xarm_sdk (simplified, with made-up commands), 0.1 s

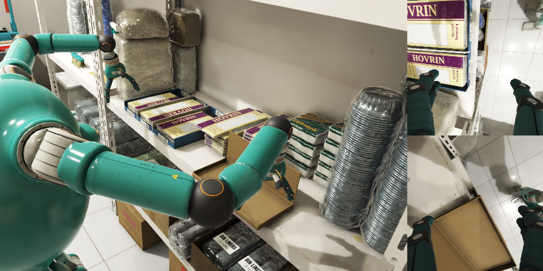R 508 -423 944, 1 1 -100, -91 42 0, 126, tips 0 -83 141, 12 82 142, -12 82 142. L 485 424 981, 22 0 -98, -98 0 -22, 126, tips 0 74 145, 12 -73 147, -12 -72 147. Base. Camera -99 -860 1564, 56 67 -50, 78 -62 5
right.set_servo_cartesian([507.7, -422.6, 944.4, -179.9, 0.7, -115.1])
right.set_gripper_position(850)
right.move_thumb(0.0, -83.5, 141.0)
right.move_index(11.5, 82.1, 142.1)
right.move_middle(-11.5, 82.3, 141.6)
left.set_servo_cartesian([484.6, 423.8, 980.5, -167.5, 0.1, -90.2])
left.set_gripper_position(850)
left.move_thumb(0.0, 74.1, 145.4)
left.move_index(11.5, -73.0, 146.7)
left.move_middle(-11.5, -72.5, 146.9)
base.move(0.0, 0.0, 0.0)

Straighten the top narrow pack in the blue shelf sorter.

right.set_servo_cartesian([507.8, -422.6, 944.0, -179.9, 0.6, -115.1])
right.move_thumb(0.0, -83.0, 140.9)
right.move_index(11.5, 82.2, 141.9)
right.move_middle(-11.5, 82.2, 142.2)
left.set_servo_cartesian([450.4, 412.8, 1006.5, -167.8, -0.1, -90.2])
left.move_thumb(0.0, 73.6, 145.6)
left.move_index(11.5, -72.9, 146.8)
left.move_middle(-11.5, -72.2, 146.8)
base.move(0.1, 0.0, 0.0)
